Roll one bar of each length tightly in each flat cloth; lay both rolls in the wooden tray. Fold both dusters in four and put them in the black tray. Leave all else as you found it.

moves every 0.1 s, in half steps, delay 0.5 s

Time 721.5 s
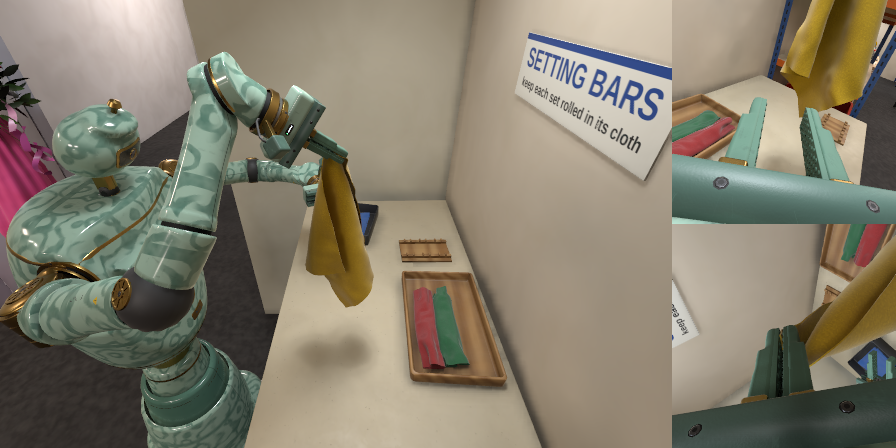C535 R499556386574561529442579480002e436575326 L494619439537503407407496463030e415628532

hold
hold
hold
hold
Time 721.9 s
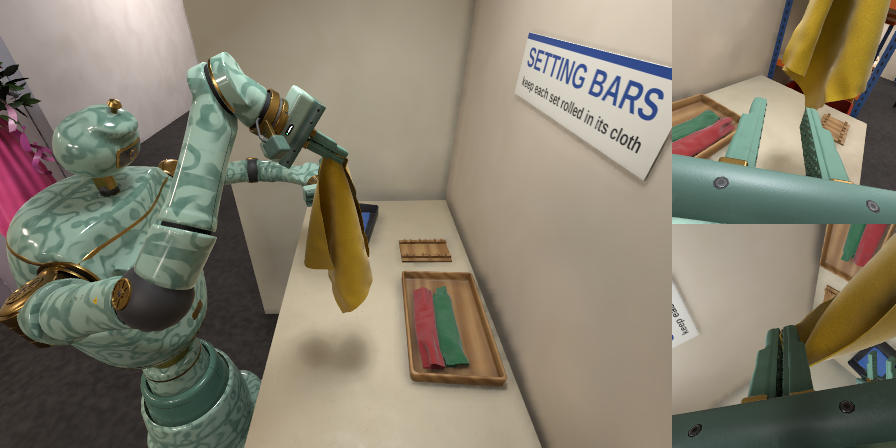C535 R499556386574561529442579480002e436575326 L494619439537503407407496463030e415628532

hold
hold
hold
hold
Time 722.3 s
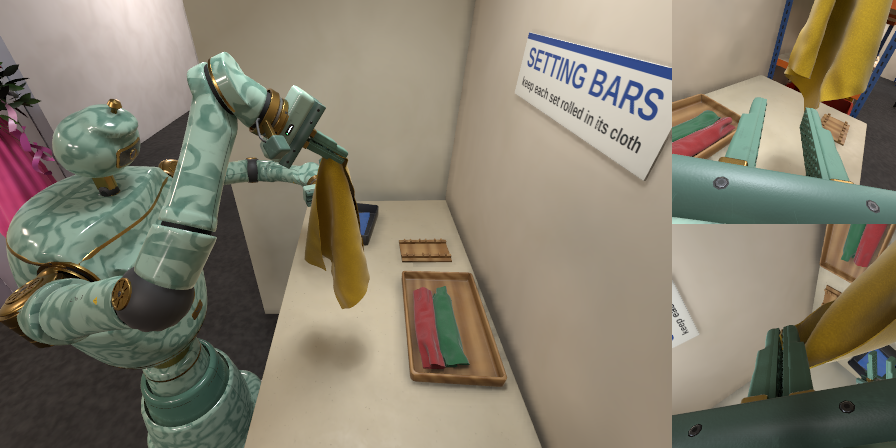C535 R499556386574561529442579480002e436575326 L494619439537503407407496463030e415628532

hold
hold
hold
hold
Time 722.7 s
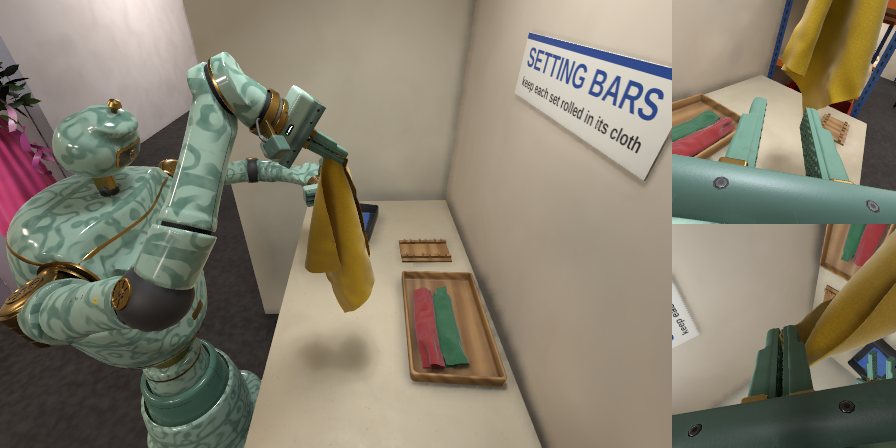C535 R499556386574561529442579480002e436575326 L494619439537503407407496463030e415628532

hold
hold
hold
hold
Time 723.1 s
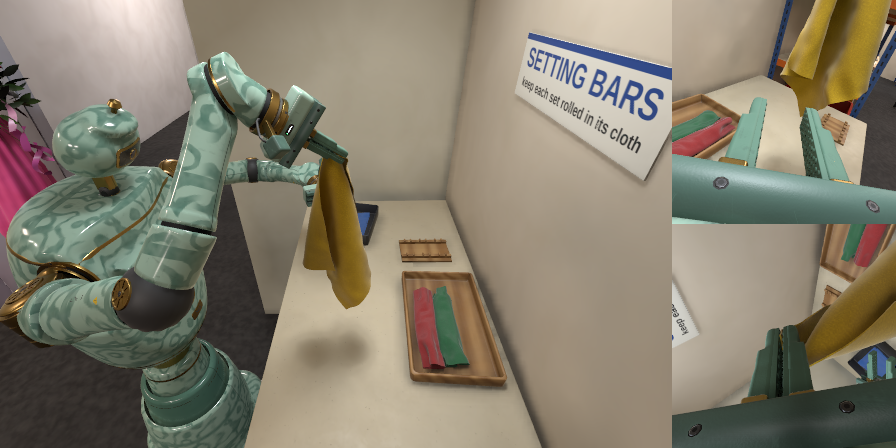C535 R499556386574561529442579480002e436575326 L494619439537503407407496463030e415628532

hold
hold
hold
hold
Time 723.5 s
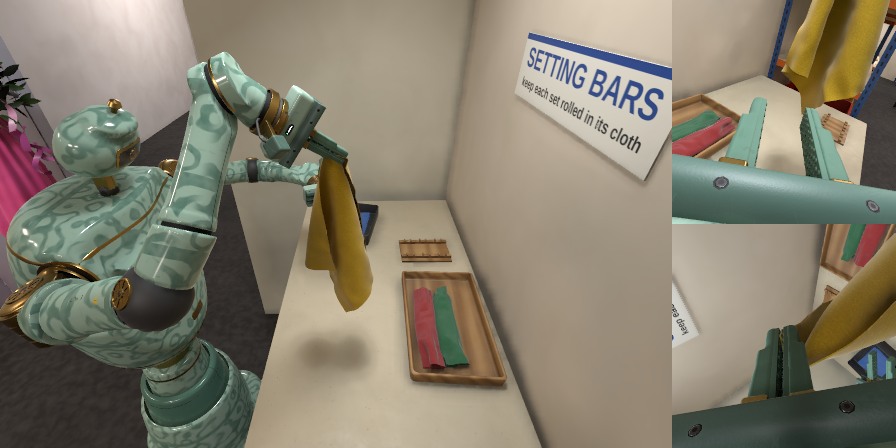C535 R499556386574561529442579480002e436575326 L494619439537503407407496463030e415628532

hold
hold
hold
hold
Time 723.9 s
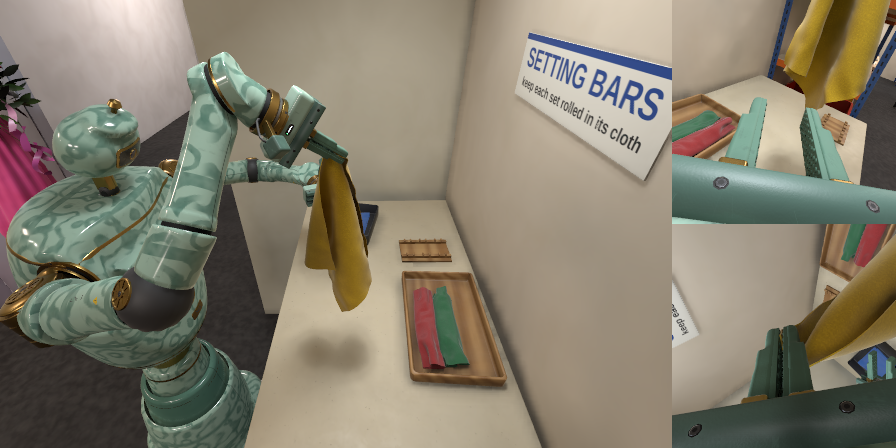C535 R499556386574561529442579480002e436575326 L494619439537503407407496463030e415628532

hold
hold
hold
hold
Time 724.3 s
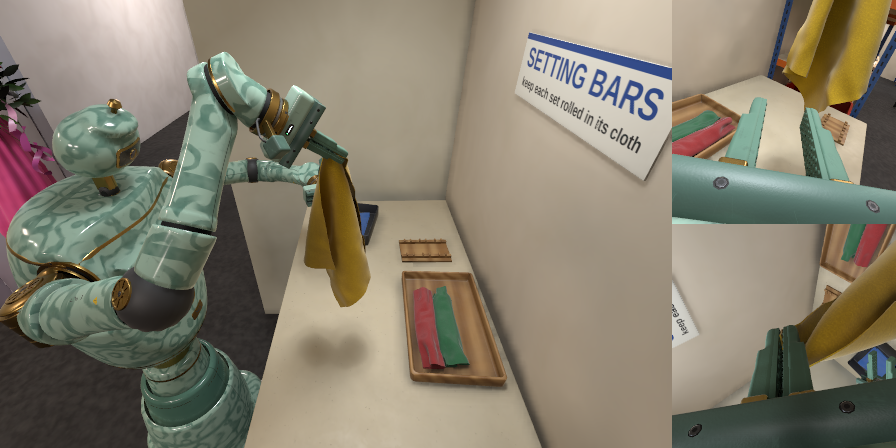C535 R499556386574561529442579480002e436575326 L494619439537503407407496463030e415628532

hold
hold
hold
hold
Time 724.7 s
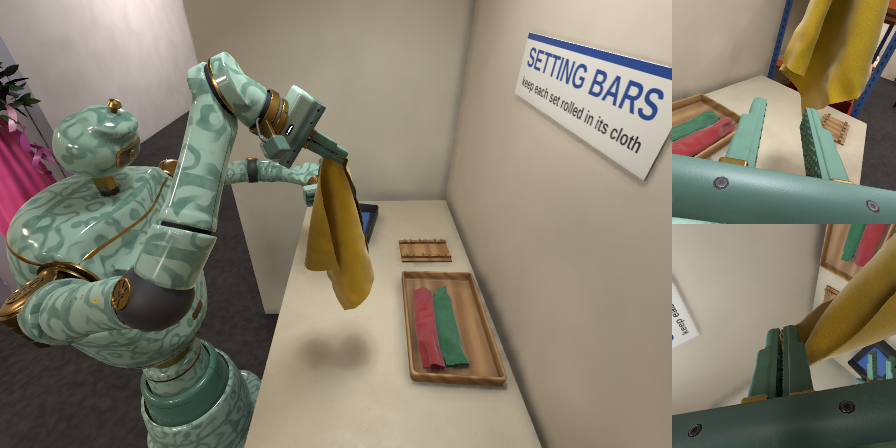C535 R499556386574561529442579480002e436575326 L494619439537503407407496463030e415628532

hold
hold
R498500500500500502500
R496504498507508508500
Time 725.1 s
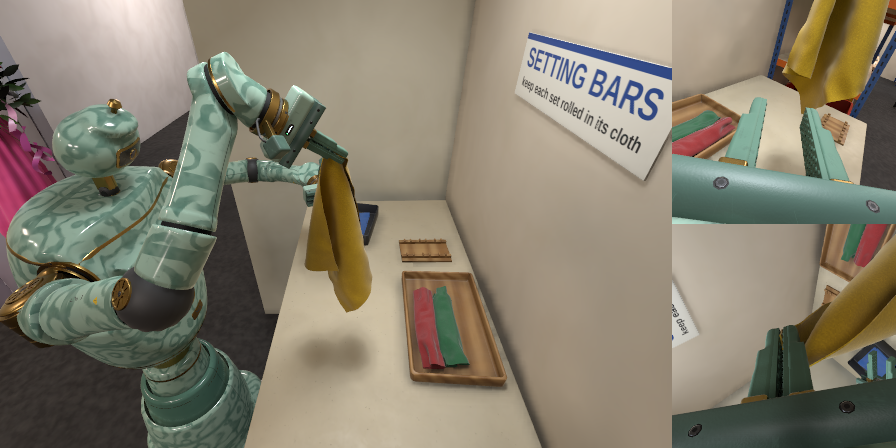C535 R499556386574561529442579480002e436575326 L494619439537503407407496463030e415628532

R494506498513516515500
R494508498515520521500
R492510501515520521500
R492510501515520521500
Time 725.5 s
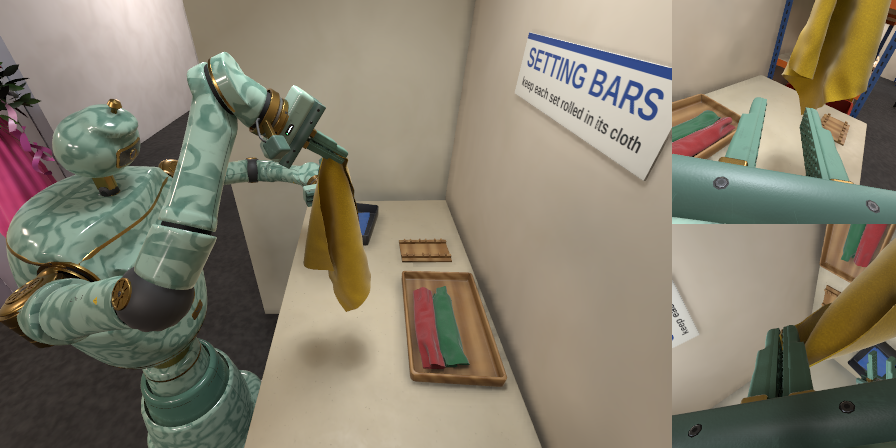C535 R499556386574561529442579480002e436575326 L494619439537503407407496463030e415628532

R492510499515520521500
R492508499516520523500
R494508500516522523500
R494508500515522521500
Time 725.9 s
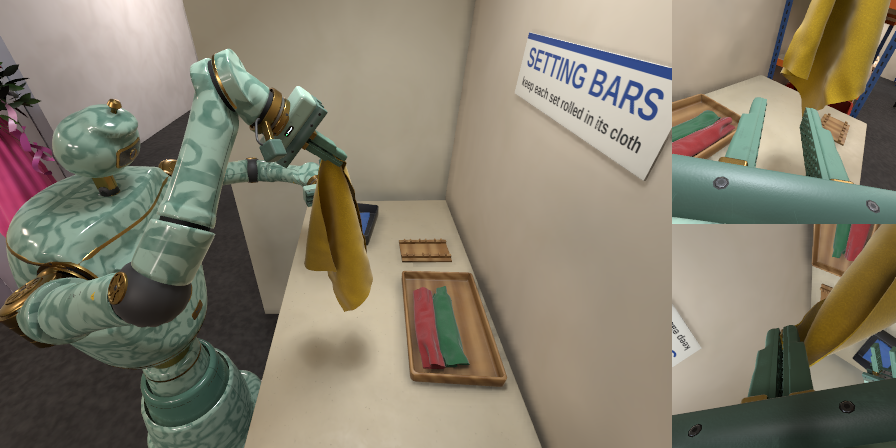C535 R499558386570566527433574492002e435573326 L494619439537503407407496463030e415628532

R492510501515520521500
R492508501517520521500
R492508501517520521500
R492508501515520521500
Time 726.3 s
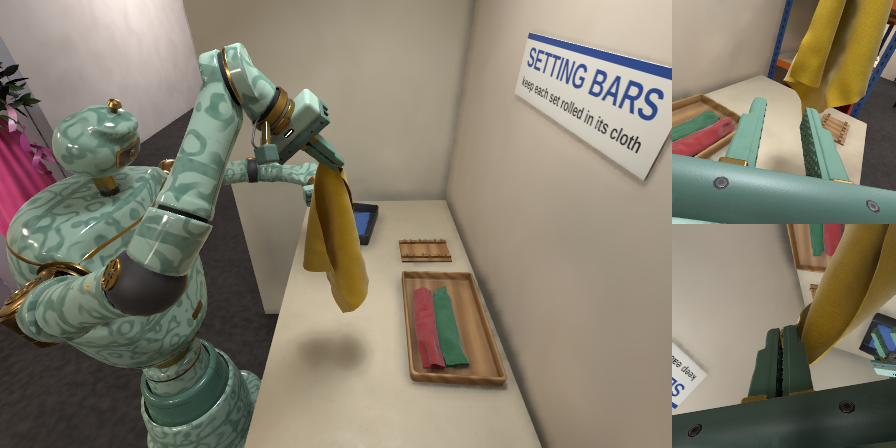C535 R497560386563574525423562511002e434570328 L494619439537503407407496463030e415628532

R492508501515520521500
R492508501515522521500
R494506500517522521500
R494504502517520521500
